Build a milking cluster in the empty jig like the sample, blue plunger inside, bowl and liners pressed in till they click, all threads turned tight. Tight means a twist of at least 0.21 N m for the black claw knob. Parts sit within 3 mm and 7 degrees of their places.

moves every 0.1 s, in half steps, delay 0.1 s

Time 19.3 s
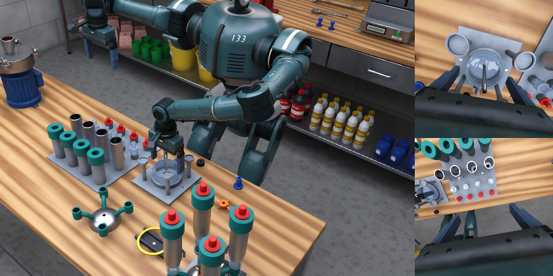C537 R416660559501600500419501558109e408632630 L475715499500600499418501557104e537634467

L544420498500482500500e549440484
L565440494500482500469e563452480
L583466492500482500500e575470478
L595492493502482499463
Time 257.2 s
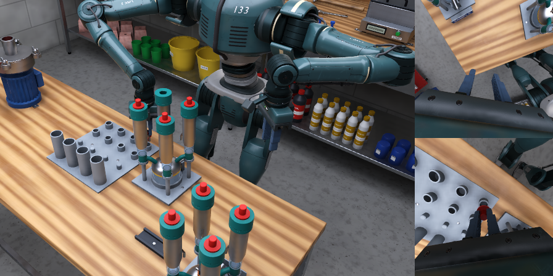C537 R453714540500600500599500513014e405625587 L547663460500600500472501596038e621610475

R508398501e494446512
R514400502e495448509
R518402501e498450507
R520402499e501452502
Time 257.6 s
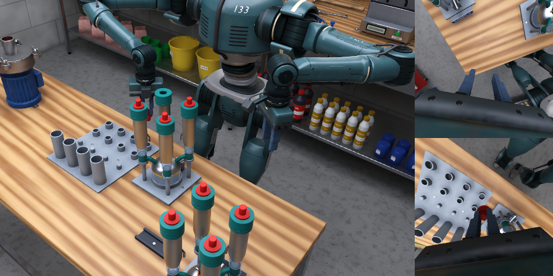C537 R456692540500600500599500513014e404614589 L547663460500600500472501596038e621610475

R523402497e507450492
R528404493e507450487
R534406491e511450478
R537408486e518450468
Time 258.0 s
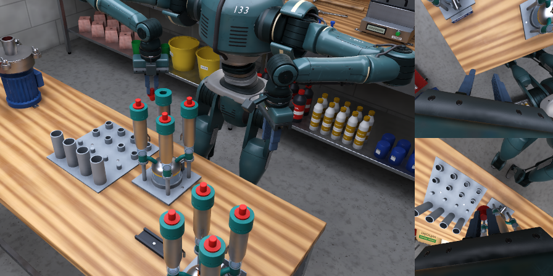C537 R462670539500600500599500513014e405603587 L547663460500600500472501596038e621610474

R538410477e521444465
R538416464
R536424453
R527442435
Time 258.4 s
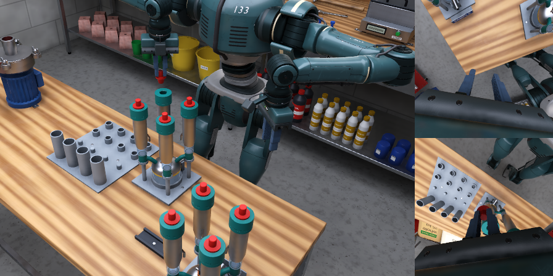C537 R471651532500600500599500513014e411591578 L547663460500600500472501596038e621610474

R516466423
R504500438
R497524461
R496522483
